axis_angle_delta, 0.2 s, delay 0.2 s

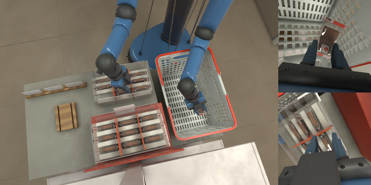R 609 17 318, -5 35 -93, 93 35 8, 36. L 508 405 180, 9 64 -76, -74 56 38, 35. Base. Camera 828 198 1210, -23 -13 -96, -48 88 0

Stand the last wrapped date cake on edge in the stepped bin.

right position: -0.5 1.3 0.6; rotation: 0.62 0.52 -0.59 6.5
left position: 0.3 -1.4 1.7; rotation: 0.43 0.30 -0.85 17.3; gripper: 3.5
base: 0.0 0.0 0.0
